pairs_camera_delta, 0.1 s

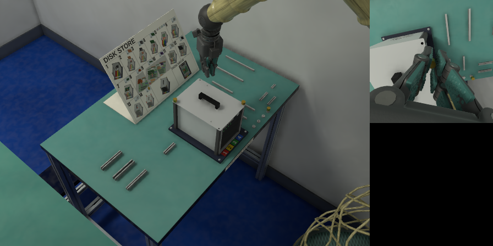R 87 -201 1418, 0 64 77, 92 -30 24, 9. Base. Camera 1187, 0 -64 -77

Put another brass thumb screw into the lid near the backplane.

position x=-24 y=+5 z=+12 rotation rx=+0.0 ry=+1.5 rz=+2.6 grip=-9 | base forward=+0 left=+0 turn_left=+0.0
